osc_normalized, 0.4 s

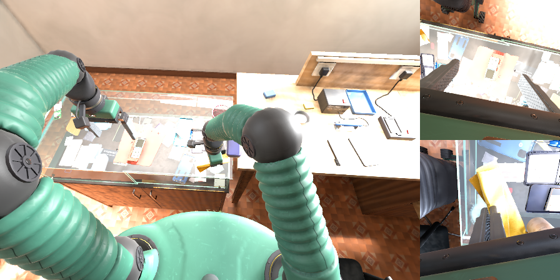R 437 21 974, 0 -1 -100, 95 30 0, 4. L 413 342 1209, 0 0 -100, 0 100 0, 110. Base. Head 5 60. Camera 101 8 1751, 50 4 -86, 8 -100 0

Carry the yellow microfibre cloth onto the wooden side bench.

[-0.015, -0.020, 0.335, 0.000, 0.000, 0.000, 0.95, 0.000, 0.000, 0.000, 0.000, 0.000, 0.000, -1.00, 0.000, 0.000, 0.000, 0.000, 0.000]
